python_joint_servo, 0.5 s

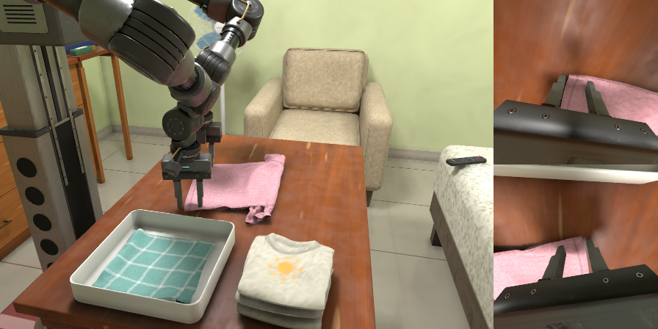R joints 70 17 -122 103 -57 -27 69, 370 -146 19, 0 0 -100, -97 -25 0, 38. L joints 67 6 -121 103 -62 -29 105, 331 77 18, 0 0 -100, 99 17 0, 37. Torso joints 835. Camera 677 -901 510, -19 88 -44, 98 21 0
right.servo_j([1.224, 0.295, -2.128, 1.802, -0.990, -0.469, 1.211])
right.gripper.move(0.038)
left.servo_j([1.173, 0.111, -2.104, 1.790, -1.085, -0.504, 1.832])
left.gripper.move(0.037)
torso.move(0.835)

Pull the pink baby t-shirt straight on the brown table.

right.servo_j([1.212, 0.294, -2.130, 1.783, -0.979, -0.470, 1.194])
left.servo_j([1.163, 0.110, -2.107, 1.773, -1.075, -0.506, 1.816])
